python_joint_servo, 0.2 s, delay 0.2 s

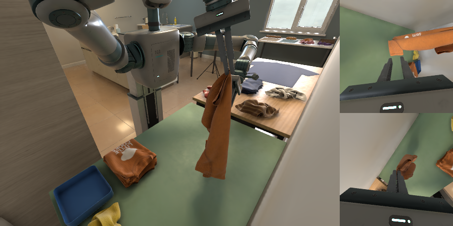R joints 133 40 -103 105 114 -81 125, 581 -166 532, 27 15 -95, -84 -45 -31, 3. L joints 84 53 -97 128 80 -32 81, 512 50 248, 18 -75 -63, 0 -64 77, 30. Torso joints 739. Base. Camera 779 -614 699, -59 57 -57, 71 70 -4
right.servo_j([2.315, 0.694, -1.803, 1.835, 1.995, -1.419, 2.189])
right.gripper.move(0.003)
left.servo_j([1.470, 0.921, -1.700, 2.241, 1.394, -0.559, 1.415])
left.gripper.move(0.030)
torso.move(0.739)
base.move(0.000, 0.000, 0.000)

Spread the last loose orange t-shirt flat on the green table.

right.servo_j([2.316, 0.695, -1.804, 1.838, 1.995, -1.419, 2.194])
right.gripper.move(0.006)
left.servo_j([1.470, 0.921, -1.700, 2.243, 1.392, -0.559, 1.417])
base.move(0.000, 0.000, 0.001)
